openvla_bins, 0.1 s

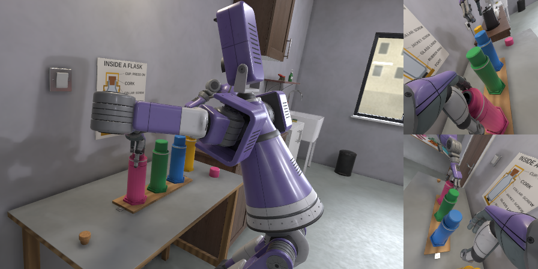R -53 -61 1332, -13 96 24, -89 0 -46, 47, tips 15 16 124, 24 78 125, 6 78 125, -10 41 66. L -254 102 1034, -13 96 24, 7 25 -97, 80, tips 15 1 124, 24 -94 125, 6 -94 125, -10 -40 66. Base. Camera 571, 13 -96 -24

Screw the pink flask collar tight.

128 128 128 128 128 128 124 128 128 128 128 128 128 128 128 128 128 128 128 128 128 128 131 101 121 213 128 128 128 128 128 128 128 128 128 128 128 128 128 128 128
